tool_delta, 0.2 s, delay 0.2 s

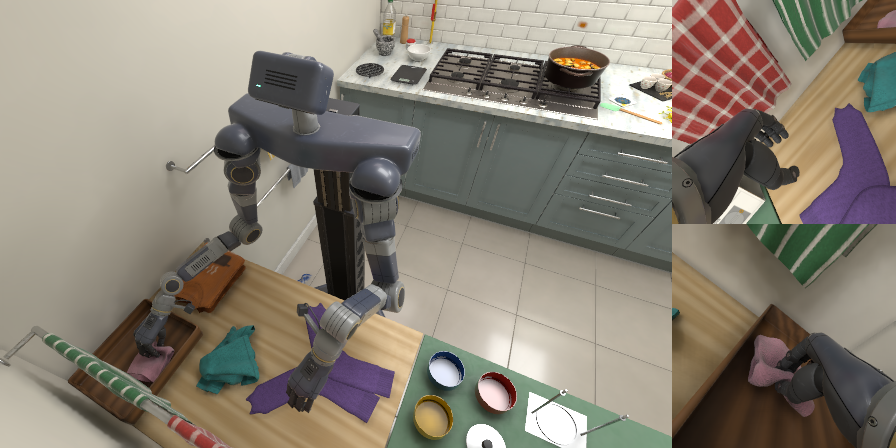R -657 1084 424, -15 94 -31, -41 -34 -84, 4, tips 11 33 125, 23 50 126, 4 54 127, -13 49 123, -28 49 110. L -123 896 256, 0 100 0, 71 1 71, 47, tips 15 -16 124, 21 -78 125, 4 -78 125, -13 -78 122, -28 -80 109. Base. Camera 1899, -4 75 66, 100 6 0

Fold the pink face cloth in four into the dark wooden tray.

R502499501502500500513t504492499i499519502m500516500r498524501l497522503 L500500500500500500501t500500500i500500500m500500500r500500500 B500500500
